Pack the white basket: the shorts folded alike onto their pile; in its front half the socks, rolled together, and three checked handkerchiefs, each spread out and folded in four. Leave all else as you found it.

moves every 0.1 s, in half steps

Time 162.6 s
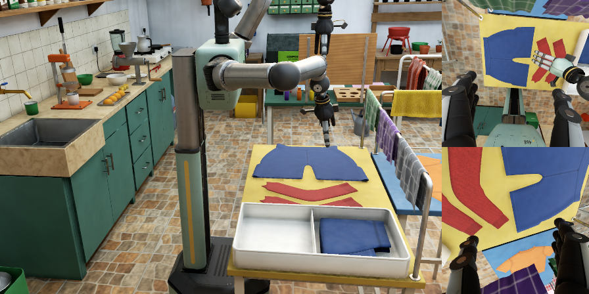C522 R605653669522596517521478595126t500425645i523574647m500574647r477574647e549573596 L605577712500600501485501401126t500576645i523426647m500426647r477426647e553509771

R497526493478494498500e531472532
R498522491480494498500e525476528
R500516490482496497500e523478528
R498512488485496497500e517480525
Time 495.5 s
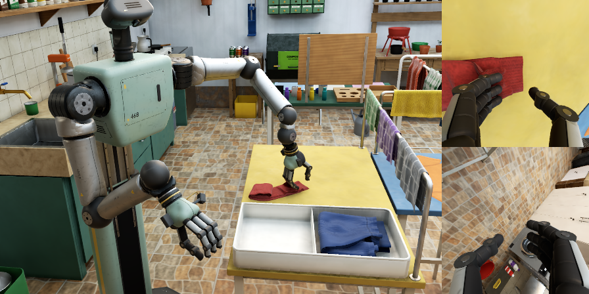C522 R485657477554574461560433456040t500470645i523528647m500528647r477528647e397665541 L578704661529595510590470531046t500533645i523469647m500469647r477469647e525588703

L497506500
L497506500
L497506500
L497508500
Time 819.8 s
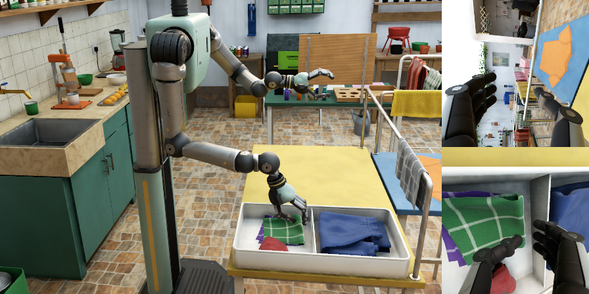C522 R556696573535593494592464484018t500503638i523539647m500539647r477539646e454639615 L609607692598509483491600501065t500542645i523459647m500459647r477459647e517610776

R491488518504500517500
R493488521503500516500
R495492522501500514500
R492496522503500513500
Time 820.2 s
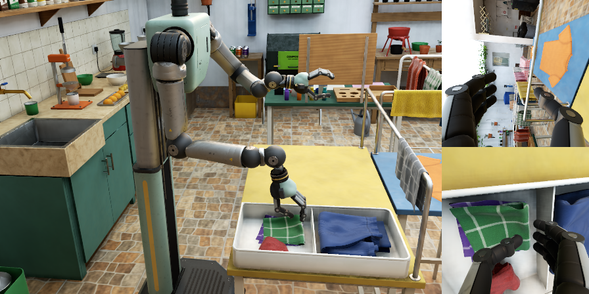C522 R554695578524597495596476483018t500503638i523539647m500539647r477539646e456639613 L609607692598509483491600501065t500542645i523459647m500459647r477459647e517610776

R489502519503500513500
R491508518503500510500
R496512511502500506500
R498516504
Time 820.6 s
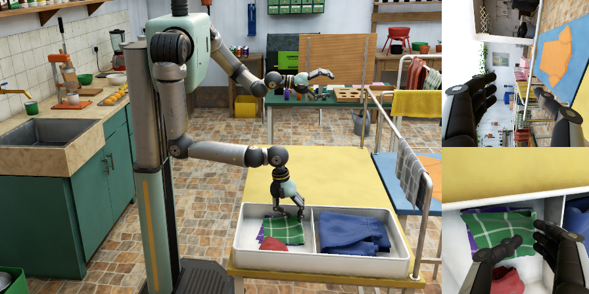C522 R553697581518598497597482483018t500503638i523539647m500539647r477539646e457639612 L609607692598509483491600501065t500542645i523459647m500459647r477459647e517610776

R498516501
R497520500
R497522500
R499524498
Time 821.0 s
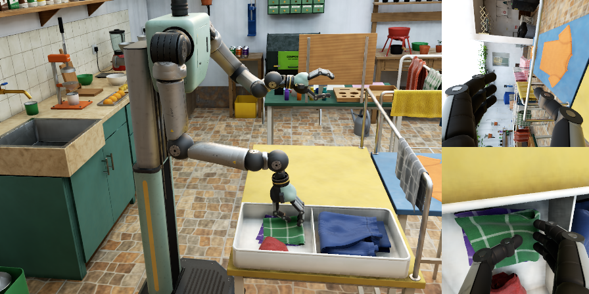C522 R553702581517598497597482483018t500503638i523539647m500539647r477539646e457639611 L609607692598509483491600501065t500542645i523459647m500459647r477459647e517610776

R497518500
hold
R497500500
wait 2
R500500500
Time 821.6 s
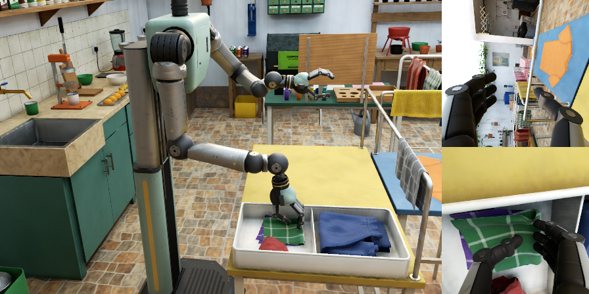C522 R553704581518598497597482483018t500503638i523539647m500539647r477539646e457639610 L609607692598509483491600501065t500542645i523459647m500459647r477459647e517610776

R500504500
R497506500
R497504500
R497504500498498501500
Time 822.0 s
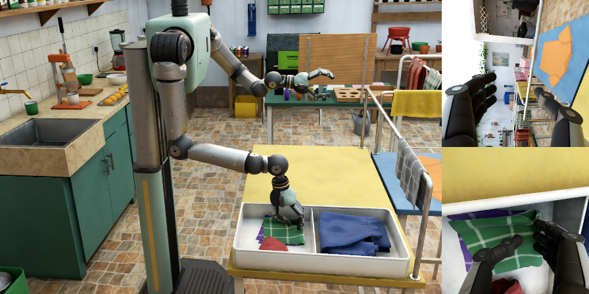C522 R553705581517598497597482483018t500503638i523539647m500539647r477539646e457639610 L609607692598509483491600501065t500542645i523459647m500459647r477459647e517610776

R499504498
R499506498500500500500
R498506501
R498506501
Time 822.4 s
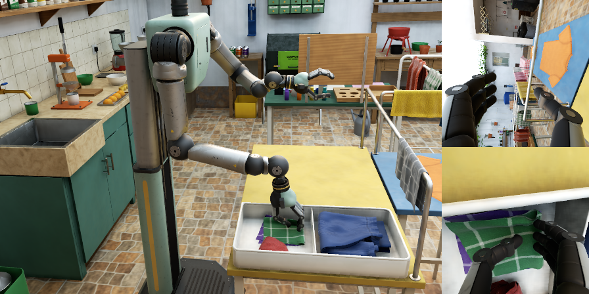C522 R553706581517598497597483484018t500503638i523539647m500539647r477539646e457639609 L609607692598509483491600501065t500542645i523459647m500459647r477459647e517610776

R497506500
R497504500
R497504500
R499504498
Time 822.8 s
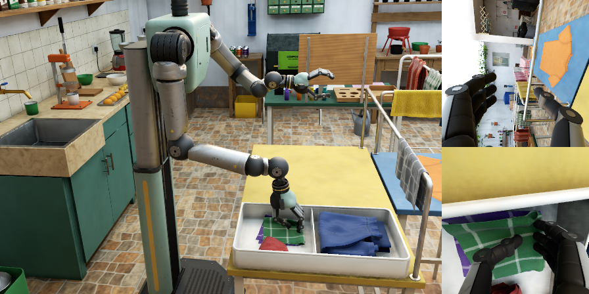C522 R553708581517599497597483483018t500503638i523539647m500539647r477539646e457639609 L609607692598509483491600501065t500542645i523459647m500459647r477459647e517610776

hold
hold
R498494501
R498486501
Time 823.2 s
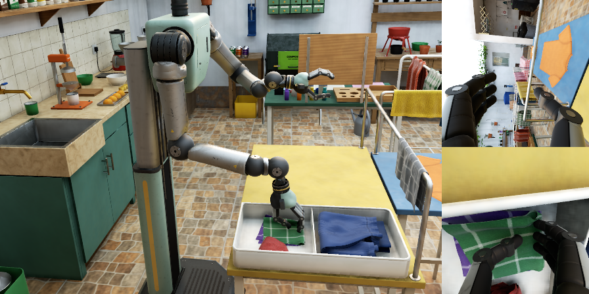C522 R553707581517598497597483484018t500503638i523539647m500539647r477539646e458639609 L609607692598509483491600501065t500542645i523459647m500459647r477459647e517610776

R497484500
R497482500500500497500
R497484500
R498484501
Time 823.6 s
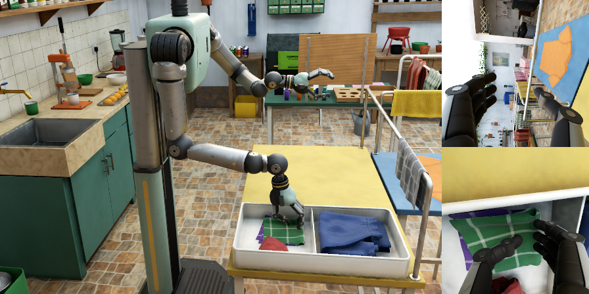C522 R553704581518598497597482483018t500503638i523539647m500539647r477539646e457639610 L609607692598509483491600501065t500542645i523459647m500459647r477459647e517610776

R500482500
R499484498
R499490498
hold
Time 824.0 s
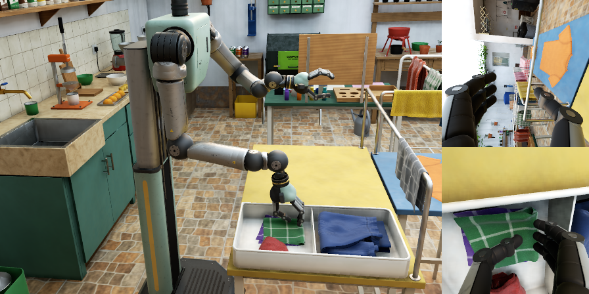C522 R553701581518598497597482483018t500503638i523539647m500539647r477539646e457639611 L609607692598509483491600501065t500542645i523459647m500459647r477459647e517610776

hold
R498478501499500493500t500468507i500488500m500488500r500488500
R501458502497500487500t500467507i500491500m500492500r500492500
R501452504497502484500t500466506i500496500m500497500r500497500
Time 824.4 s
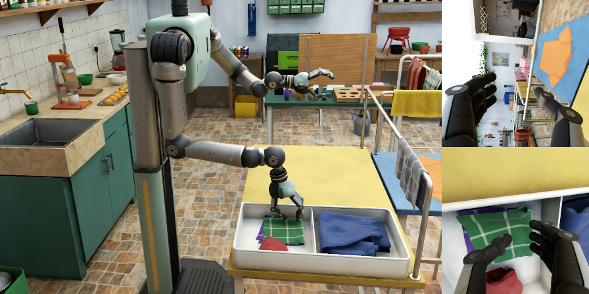C522 R554695581524597496595475484033t500480644i523532647m500531647r477532646e455639612 L609607692598509483491600501065t500542645i523459647m500459647r477459647e517610776

R504454505497502484500t500475502i500505500m500506500r500505500
R504456505497500484500t500481500i500509500m500510500r500509500
R505456503496500483500i500508500
R505456503496500483500
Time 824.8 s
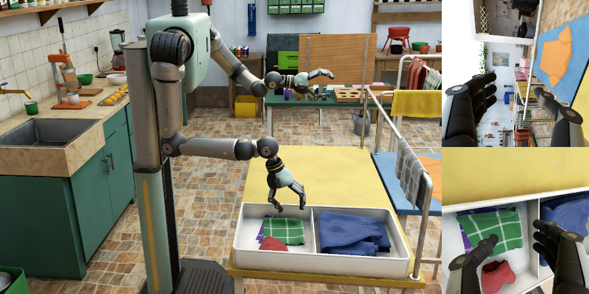C522 R555685582537593493591463484063t500460645i523539647m500540647r477539646e450639616 L609607692598509483491600501065t500542645i523459647m500459647r477459647e517610776

R507456505496500483500
R508456507496500483500
R509458508498500481500
R511458507497500480500
